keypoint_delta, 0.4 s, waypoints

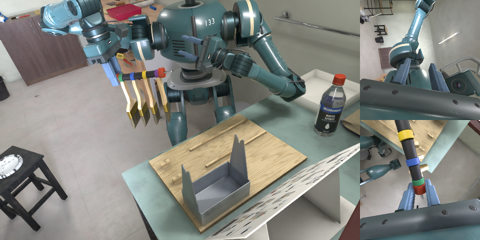R -225 319 644, 12 99 -4, -20 -2 -98, 23. L -25 311 821, -83 -23 51, 34 -93 13, 41. Base. Camera 1433, -8 61 79, 99 13 0

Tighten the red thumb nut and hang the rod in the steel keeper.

R554512494496499470490501521 L500500500500500500500500499 B500500500
